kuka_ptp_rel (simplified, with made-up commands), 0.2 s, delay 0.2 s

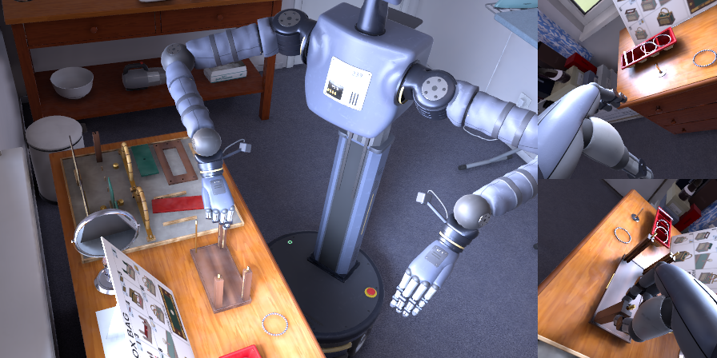R joints 69 45 -90 104 72 -44 2, 501 -92 115, -2 -1 -100, 51 86 -2, 9, tips 15 30 125, 16 62 126, 6 45 63, -11 42 57, -22 41 51. L joints 46 94 -57 117 76 -44 20, 461 419 223, 0 0 -100, -99 17 0, 96, tips 15 12 123, 21 -106 124, 4 -106 125, -13 -107 122, -28 -104 102. Torso joints 761. Base. Camera 1311 552 1202, -63 -40 -67, -60 79 9

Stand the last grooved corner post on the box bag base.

R: GRIP(22.2)
R: SET_thumb({thumb_x 0.0, thumb_y -1.3, thumb_z 0.0})
R: SET_index({index_x 0.6, index_y 2.1, index_z 0.0})
R: SET_middle({middle_x 0.0, middle_y -0.1, middle_z 3.4})
R: SET_ring({ring_x 0.0, ring_y -2.0, ring_z 4.5})
R: SET_little({little_x -0.1, little_y -1.0, little_z 0.5})
